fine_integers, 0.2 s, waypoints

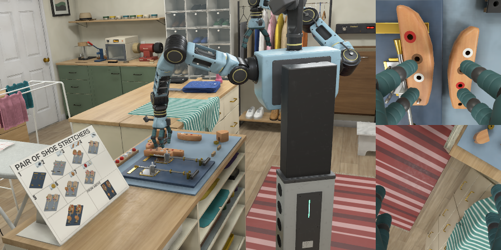R 468 63 1375, 0 0 -100, 0 100 0, 112, tips 19 -66 131, 19 66 131, -19 66 131, -19 -66 131. L 210 589 968, -2 0 -100, 87 -49 -2, 45, tips 19 31 131, 19 -30 131, -19 -31 131, -19 31 131. Base. Camera -1503 590 1605, 95 -7 -31, -9 -99 -5
46811,6251,137536,3,-31413,30,11170,1860,-6585,13116,1857,6570,13121,-1857,6570,13121,-1857,-6569,13121,20980,58915,96799,-26973,-15852,228,4526,1878,3109,13062,1857,-3037,13079,-1857,-3068,13093,-1857,3063,13053,0,0,0

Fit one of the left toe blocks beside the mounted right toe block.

46897,6237,137510,6,-31417,35,11170,1860,-6583,13117,1857,6567,13123,-1857,6567,13123,-1857,-6567,13123,27431,54423,96823,-26954,-16001,73,4561,1878,3135,13065,1857,-3076,13083,-1857,-3146,13097,-1857,3111,13058,-8,-2,-3
